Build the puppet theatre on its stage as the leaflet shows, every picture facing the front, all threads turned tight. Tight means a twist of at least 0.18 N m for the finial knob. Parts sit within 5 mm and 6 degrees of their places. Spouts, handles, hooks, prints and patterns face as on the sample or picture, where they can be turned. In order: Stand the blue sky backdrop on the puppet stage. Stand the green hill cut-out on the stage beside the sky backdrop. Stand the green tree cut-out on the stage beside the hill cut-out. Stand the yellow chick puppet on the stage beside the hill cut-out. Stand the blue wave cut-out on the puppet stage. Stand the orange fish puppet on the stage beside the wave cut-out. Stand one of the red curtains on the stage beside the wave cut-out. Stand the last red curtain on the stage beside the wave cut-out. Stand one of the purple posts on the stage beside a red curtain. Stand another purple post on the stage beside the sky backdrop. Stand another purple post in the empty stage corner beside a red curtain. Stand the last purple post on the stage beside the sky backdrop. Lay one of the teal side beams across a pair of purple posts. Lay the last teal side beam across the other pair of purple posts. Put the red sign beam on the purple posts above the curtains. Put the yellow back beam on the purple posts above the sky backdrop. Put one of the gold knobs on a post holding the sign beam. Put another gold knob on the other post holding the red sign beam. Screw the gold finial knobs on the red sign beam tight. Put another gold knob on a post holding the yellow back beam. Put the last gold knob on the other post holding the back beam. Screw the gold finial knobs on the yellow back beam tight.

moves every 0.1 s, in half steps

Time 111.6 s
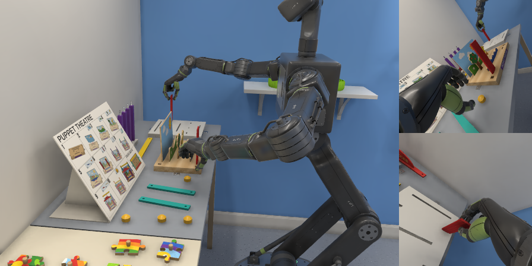C519 R463614729501600500401500510012t515533624i524560625m507559625r490541566l479539559e555568697 L498629548474587541547549426045t515483624i521424625m504423625r488422622l473421609e555569449

Rt500505500i500495500m500495500
Rt500505500i500495500m500495500
Rt500505500i500495500m500495500
Rt499500500i500495500m500498500
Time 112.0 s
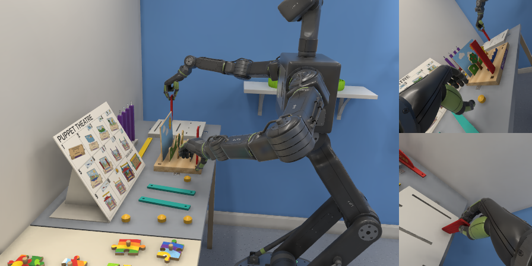C519 R463614729501600500401500510003t515537625i524555626m507554626r490541566l479539559e555568697 L498629547474587541547549426045t515483624i521424625m504423625r488422622l473421609e555569449

Rt500506498i499498499m499498499r500500499
Rt501513495i498496498m499496497r500500497l500500498
Rt502518493i498495497m499493496l501500497
Rt502516494r500500497
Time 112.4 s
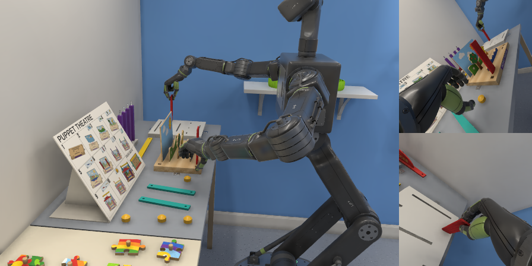C519 R463614729501600500401501510000t515539624i523554625m506554625r490540564l479539558e555568697 L498629548474587541547549426045t515483624i521424625m504423625r488422622l473421609e555569449

Ri498492497r500500497l501501497
Rm499492496r500500497
Rr500500497l500500498
Ri499492497r500500497l500500498
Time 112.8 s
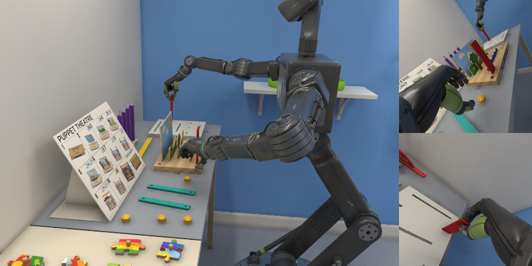C519 R463614729500600500401500510000t515539624i523554625m506554625r490540561l479540555e555568697 L498629548474587541547549426045t515483624i521424625m504423625r488422622l473421609e555569449

hold
R501490499r500501497l500501498
R501476499
R502466494
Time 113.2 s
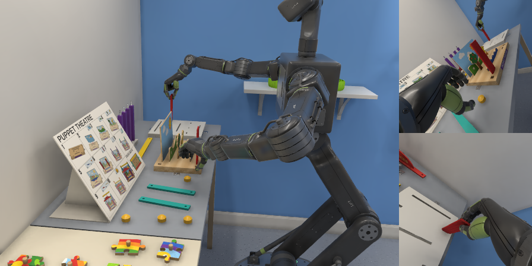C519 R463612729501600500401501510000t515539624i524554625m506554625r490541557l479540552e555567697 L498629548474587541547549426045t515483624i521424625m504423625r488422622l473421609e555569449

R506460484r500501499l500501499
R512464468498500496500
R522480439497500492500
R529492413496500489500t501515495r499501499e538496520
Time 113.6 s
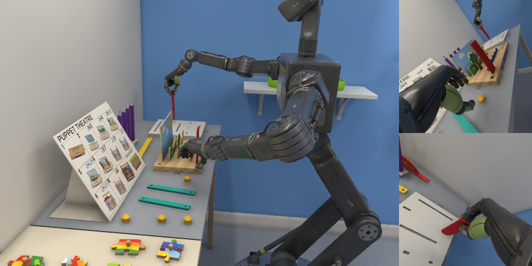C519 R465606722503600499401503510000t515539624i524554625m506554625r490542557l478541551e559566700 L498629548474587541547549426045t515483624i521424625m504423625r488422622l473421609e555569449

R535496400495500488500
R535494394495500488500
R534496392493498486500
R534496392493498486500
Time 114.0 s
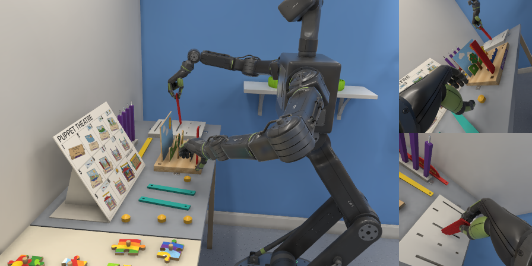C519 R472605699512599496401513510000t515539624i524554625m506554625r490542556l478541551e566565703 L498629547474587541547549426045t515483624i521424625m504423625r488422622l473421609e555569449

R536496393493500486500
R536496393495500485500
R535496394495500485500
R533496393493498486500e477498490
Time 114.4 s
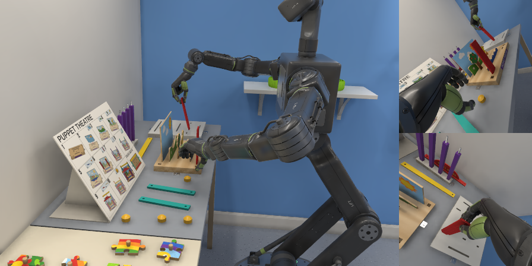C519 R480605676523597493403523509000t515539624i524554625m506554625r490542556l478541551e564566702 L498629547474587541547549426045t515483624i521424625m504423625r488422622l473421609e555569449

R533496393495498488500
R535496394495500488500
R535496394493500486500
R532498403495500488500
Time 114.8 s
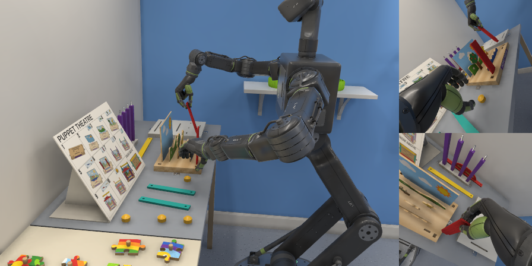C519 R488605652532594489406533508000t515539624i524554625m506554625r490542556l478541551e558566699 L498629547474587541547549426045t515483624i521424625m504423625r488422622l473421609e554569449

R528504420496498489500
R519512442497498492500
R511520472
R505522494
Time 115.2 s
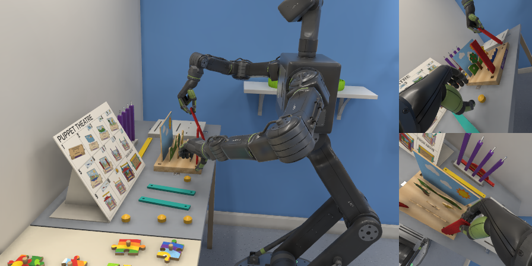C519 R492607639537592488408538506000t515539624i524554625m506554625r490542556l478541551e552569695 L497629547474587541547549426045t515483624i521424625m504423625r488422622l473421609e555569449

R501512501
hold
hold
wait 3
R503498503
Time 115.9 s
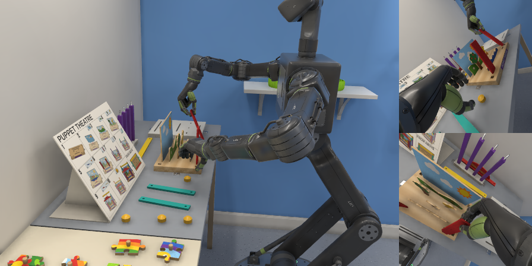C519 R492609639537592487408538506000t515539624i524554625m506554625r490542556l478541551e553570695 L498629547474587541547549426045t515483624i521424625m504423625r488422622l473421609e555569449

hold
R501500501
hold
Ri498491496
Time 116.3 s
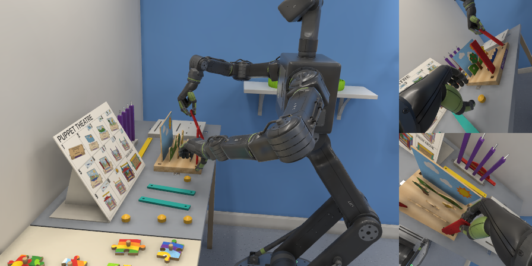C519 R492609639537592487408538506000t515539624i524554625m506554625r490542556l478541551e553570695 L498629547474587541547549426045t515483624i521424625m504423625r488422622l473421609e555569449

hold
R500504500499500501500
R497512500498498506500
R494512500
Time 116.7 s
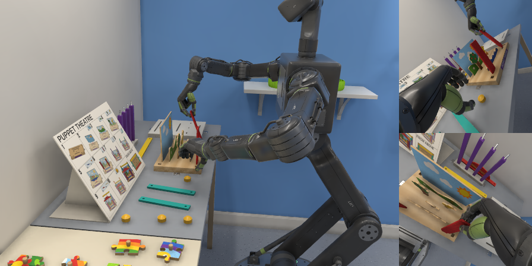C519 R492611639536592487407537505000t515538624i524553625m506554625r490542556l478541551e554570695 L498629547474587541547549426045t515483624i521424625m504423625r488422622l473421609e555569449

R493506502
R497500503500500503500
R506498502501502508500
R520494499502502515500
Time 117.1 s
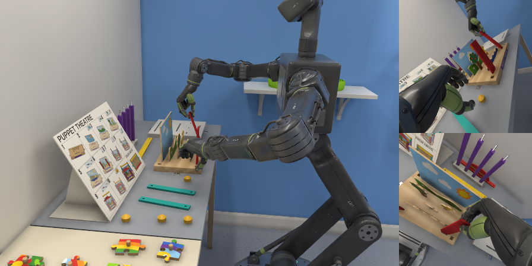C519 R491612640533594487406534506000t515538624i524553625m506554625r490542556l478541551e555571696 L497629547474587541547549426045t515483624i521424625m504423625r488422622l473421609e555569449

R534492495507502522500e532490521
R539492492512502526500
R540494488512502526500
R540498485510502525500
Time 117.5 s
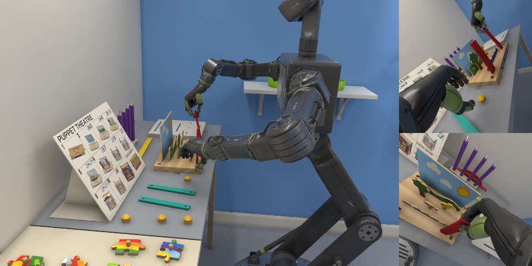C519 R497611638514599493401515509000t515538624i524553625m506554625r490542556l478541551e562569700 L498629547474587541547549426045t515483624i521424625m504423625r488422622l473421609e555569449

R539504483510500525500
R534510485510500519500
R530512487507500514500
R517510493503500508500
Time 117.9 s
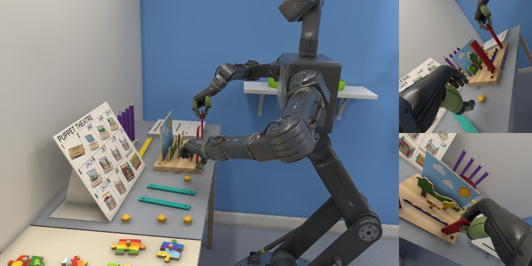C519 R504611635498600500400498509000t514538624i524553625m506553625r490543556l478541551e565571701 L498629547474587541547549426045t515483624i521424625m504423625r488422622l473421609e554569449

R507504498
hold
hold
R501492501
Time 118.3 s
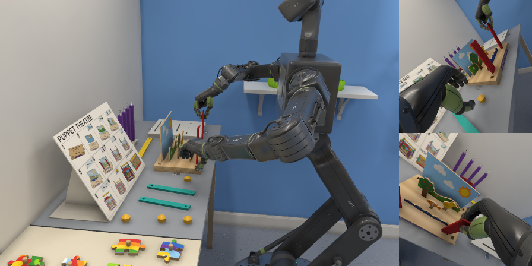C519 R505611635496600500400496509000t514538624i524552625m506553625r490543556l478541551e565571701 L498629547474587541547549426045t515483624i521424625m504423625r488422622l473421609e554569449

R500482503500500497500t503516494m500493497
R488482505496500489500
R476490509493502478500
R471496512491502474500
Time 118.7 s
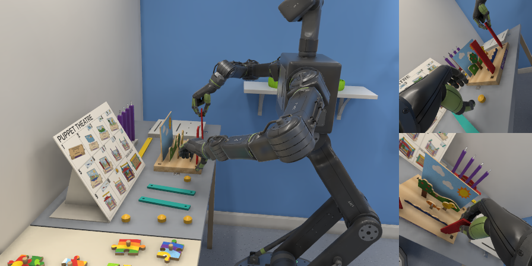C519 R502609636505600497401506510000t514538624i524553625m506554625r490542556l478541551e563570701 L498629547474587541547549426045t515483624i521424625m504423625r488422622l473421609e554569449

R467500513490500472500
R467504513488500471500
R468504512490502472500
R475502510491502476500
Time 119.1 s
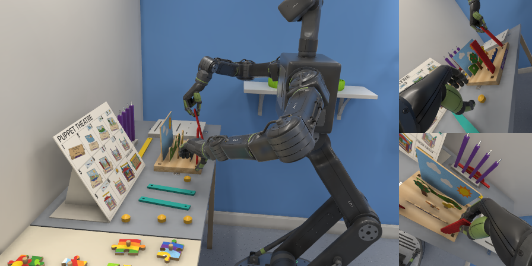C519 R495610638527596489405528509000t514538624i524553625m506554625r490542556l478541551e557570698 L498629547474587541547549426045t515483624i521424625m504423625r488422622l473421609e554569449

R482502508493500483500
R490500505497500492500
hold
Rt504516494
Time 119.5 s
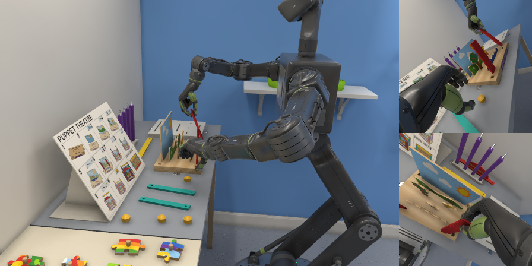C519 R493610639535593486407536508000t514538624i524553625m506554625r490542556l478541551e554570696 L498629547474587541547549426045t515483624i521424625m504423625r488422622l473421609e555569449

R503498500500500500500
hold
hold
R501500499506500500500
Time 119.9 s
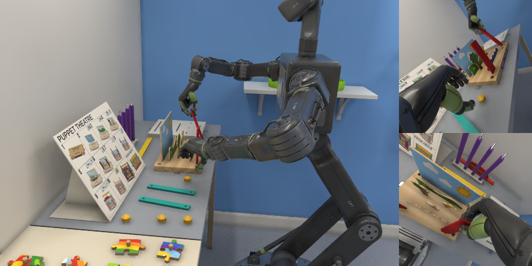C519 R493610639535593486407537508000t515538624i524553625m506554625r490542556l478541551e554570696 L498629547474587541547549426045t515483624i521424625m504423625r488422622l473421609e555569449

R500504497511498499500
R497510497
R496514499
R493512502e497500497
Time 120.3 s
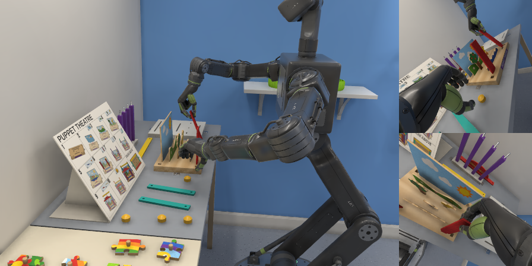C519 R492612639536593491407537509000t515538624i524553625m506554625r490542556l478541551e552570694 L498629547474587541547549426045t515483624i521424625m504423625r488422622l473421609e555569449

R493506502e496494499
R499500501502500504500e501500501
R509498502501502508500e510502506
R521494500504502517500
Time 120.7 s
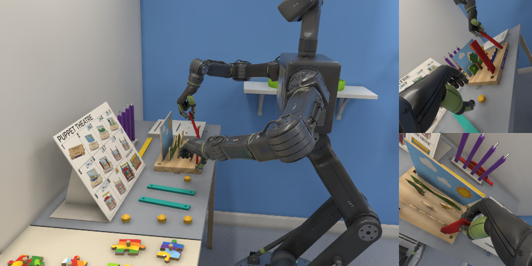C519 R491613639533594491406534510000t515538624i524553625m506554625r490542556l478541551e553570695 L497629547474587541547549426045t515483624i521424625m504423625r488422622l473421609e555569449

R532492497509502524500
R539492492512502526500
R540494488512502526500
R540498485510502525500
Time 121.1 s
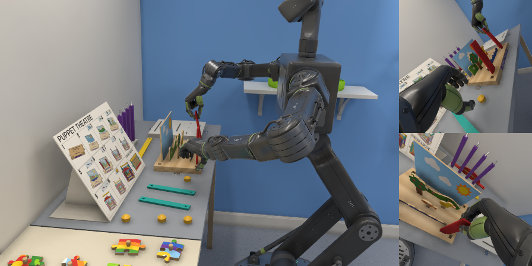C519 R498612638514599499402514513000t515538624i524553625m506554625r490542556l478541551e559570699 L498629547474587541547549426045t515483624i521424625m504423625r488422622l473421609e555569449

R537502485509502524500
R530504487507500519500
R523504489507500514500
R514502493503500508500
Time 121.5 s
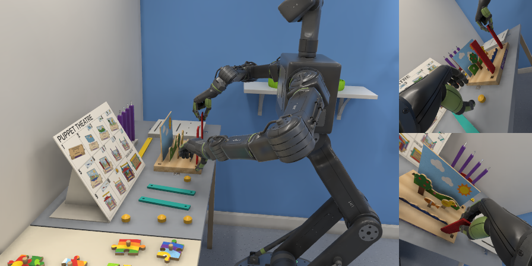C519 R504613635499600504401498514000t515538624i524553625m506554625r490542556l478541551e561572699 L498629547474587541547549426045t515483624i521424625m504423625r488422622l473421609e554569449

hold
hold
hold
R501500501t502509497i499496498m500496498
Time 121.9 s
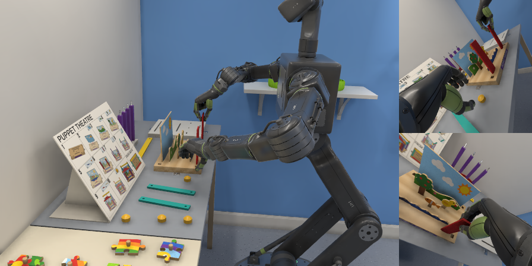C519 R504613635498600505401497514000t515538624i524553625m506554625r490542556l478541551e562572700 L498629547474587541547549426045t515483624i521424625m504423625r488422622l473421609e554569449

Rt500501500i500499500m500499500
R503500500t500498500i500502500m500502500
R503496500t500496500i500504500m500504500
R503482500t500490499i501511500m500512499r500499502l500499502
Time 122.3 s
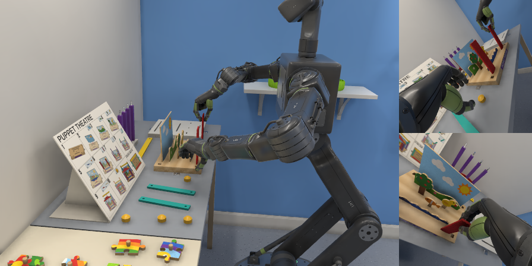C519 R505613635498600505401497514007t515535625i524556625m506557625r490542556l478541551e562573700 L498629547474587541547549426045t515483624i521424625m504423625r488422622l473421609e554569449

R501464501t500481499i500518500m500520500r501497503l500499504
R503446500t500485500i499517500r500498506l500499503
R503436500i499511500r500499504l501499505
R503444500
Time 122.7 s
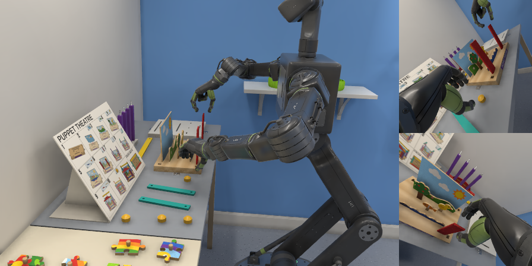C519 R504601635497600504401497514042t515518624i524574625m506575625r490540562l478540556e560569699 L498629547474587541547549426045t515483624i521424625m504423625r488422622l473421609e554569449

R503460500r500500502l501499504e491476498
R501480501r500500502l500500502
R501492501r500500502
Rr500500502l500500501
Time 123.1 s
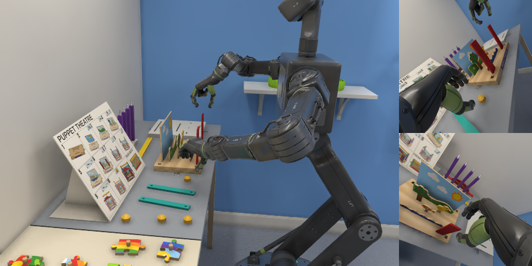C519 R505598635498600504401497514042t515518624i524575625m506576625r490540564l478539559e559565699 L497629547474587541547549426045t515483624i521424625m504423625r488422622l473421609e554569449

Rr500500502
hold
B500501500
B500509500
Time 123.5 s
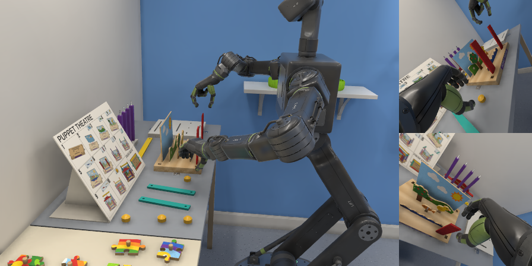C519 R505598635498600504401497514042t515518624i524575625m506576625r490540566l478539560e559565699 L498629547474587541547549426045t515483624i521424625m504423625r488422622l473421609e554569449

B500523500
B500535499
B501540499
B501537500
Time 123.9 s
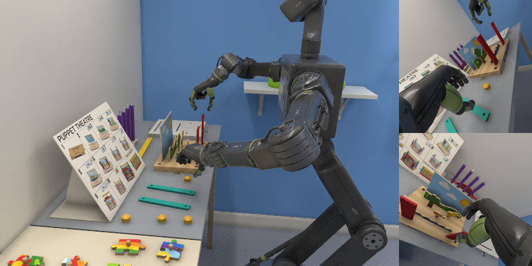C519 R503598619498600505401497514042t515518624i524575625m506576625r490540566l478539560e557565686 L496629531474587542547549426045t515483624i521423625m504423625r488422622l473421609e553569435

B500526500
hold
hold
hold
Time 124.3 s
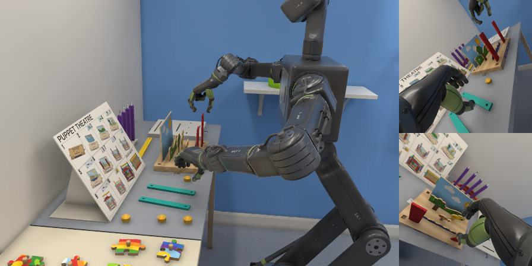C519 R503598616498600504401497514042t515518624i524575625m506576625r490540566l478539560e558565680 L496629528474587541546549426045t515483624i521423625m504423625r488422622l473421609e551570429

hold
hold
R499496486
hold
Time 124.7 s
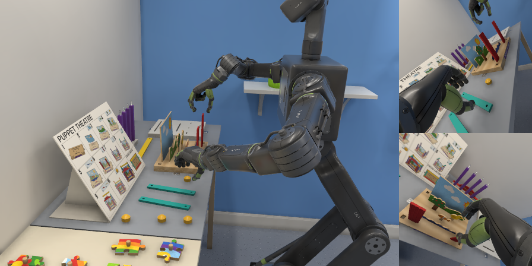C519 R502598615498600505401497514042t515518624i524575625m506576625r490540566l478539560e557565680 L495629528474587541547549426045t515483624i521423625m504423625r488422622l473421609e552569429

hold
hold
hold
hold
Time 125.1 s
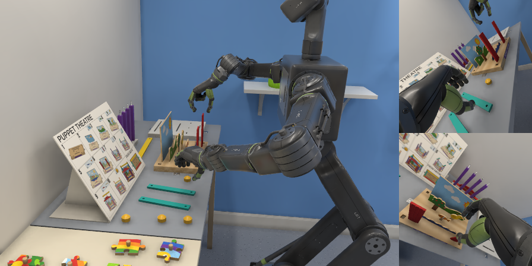C519 R502598615498600504401497514042t515518624i524575625m506576625r490540566l478539560e557565680 L495629528474587541547549426045t515483624i521423625m504423625r488422622l473421609e552569429

hold
Rt500499500i499503501m500498499
Rt500491501i497512502m499486492
Rt500480501i495522501m499475476
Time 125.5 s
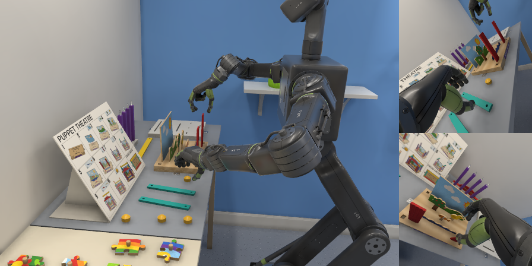C519 R502598615498600505401497514047t514513625i522583627m506566620r490540566l478539560e557565680 L495629528474587541547549426045t515483624i521423625m504423625r488422622l473421609e552569429

Rt500474499i494522499m500472461
Rt501479497i494518496m500485462
Ri498510497m501494476
Ri498504499m501498492
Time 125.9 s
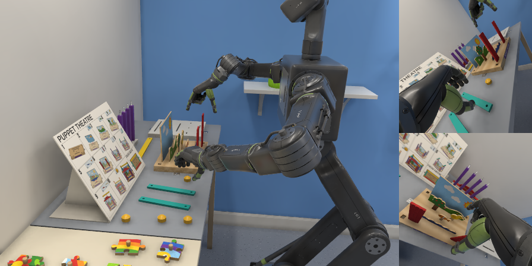C519 R502598615498600504401497514071t515489623i517605624m506544578r490540566l478539560e557565680 L495629528474587541547549426045t515483624i521423625m504423625r488422622l473421609e552569429

Ri499501500m500499496
Rm500500497
hold
hold
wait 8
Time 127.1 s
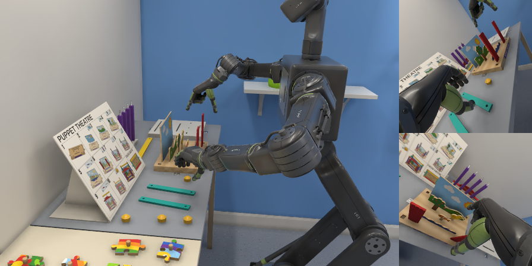C519 R502598615498600504401497514072t515488623i515605624m506544574r490540566l478539560e557565680 L495629528474587541547549426045t515483624i521423625m504423625r488422622l473421609e552569429

R486498507t500517502i500490502 L488492508499502499500
R466496515t500518502i500489502 L474484517496504499500
R442496526499498501500t500515501i500487501 L460476524494506498500
R423494536t500511500i500489500 L455472527493506496500
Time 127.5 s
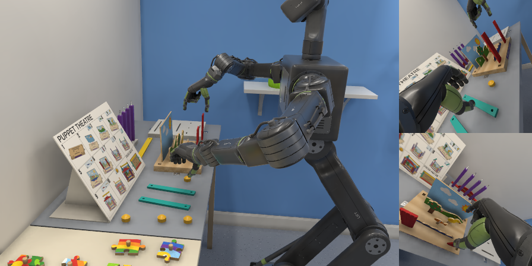C519 R495598618498600504401497514049t516504625i515593626m506544574r490540566l478539560e557566680 L490626531477589540545546424045t515483624i521423625m504423625r488422622l473421609e544564432

R408492544499500504500t500512500i500490500 L460476524493504496500
R398492546499498504500t500512500i500490500 L473480516494502498500
R394492548499498504500t500504500i500490500e474498485 L489488506497502500500
R394490548499498504500t500502500i500496500e466492481
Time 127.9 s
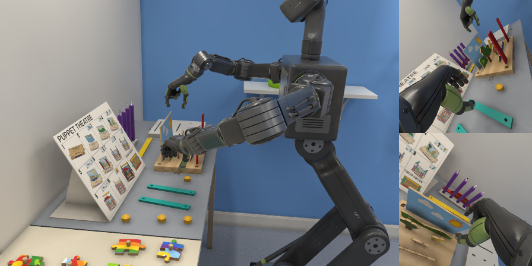C519 R472597629496600503401496513030t515516625i515580626m506544574r490540566l478539560e552566677 L483623534480591537544542421045t515483624i521423625m504423625r488422622l473421609e535555438

R393488549499498504500t500502500i500495500 L501496499
R391490548498498506500
R391490548t500505499i500491499m500500499l501500499
R393492549500498506500t500501500i500499500m500499500l501500500
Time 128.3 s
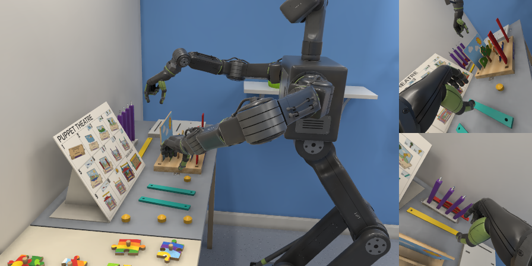C519 R448595639495600502401494511025t515519624i516574626m506544574r490540566l478539560e542565670 L483622534479591537544542421045t515483624i521423625m504423625r488422622l473421609e535555438

R401492543500498506500m500500501
R409492540m500500501
R426502533499500504500
R443520525
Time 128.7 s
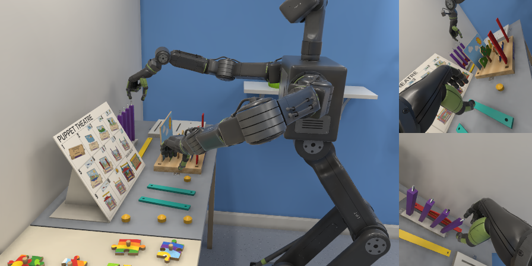C519 R428596649493600501401493510026t515519625i516575626m506543575r490540566l479539560e530562657 L483622534479591537544542421045t515483624i521423625m504423625r488422622l473421609e535555438

R467538513
R488548505502500504500
R499550501
R503540500e500514497
